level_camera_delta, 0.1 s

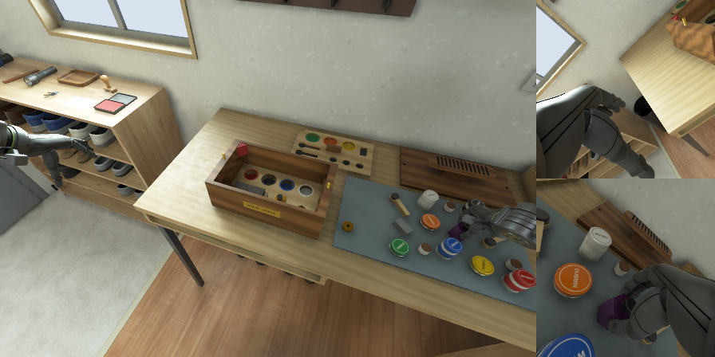R 535 582 326, -1 100 0, 47 0 88, 32, tips 13 18 104, 20 62 105, 5 62 105, -8 33 49, -18 33 44. L -455 411 392, 0 100 0, -31 0 -95, 81, tips 13 10 103, 18 -89 104, 3 -90 105, -11 -90 102, -24 -88 86. Base. Head 3 49. Camera 1502, 0 75 66, 100 0 0

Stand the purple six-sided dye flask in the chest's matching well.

R477468504500496500486t502517495i499490498m500491497r500500500l500501499 L500500500500500500500 B500500500
